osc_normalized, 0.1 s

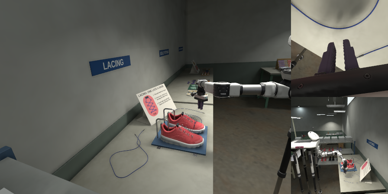R 728 -254 97, 2 4 -100, 77 -64 -1, 16. Base. Camera 659 1025 639, 40 -86 -32, -92 -39 -9

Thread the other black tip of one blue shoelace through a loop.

[-0.006, -0.088, -0.036, 0.000, 0.014, -0.289, 0.72, 0.000, 0.000, 0.000]
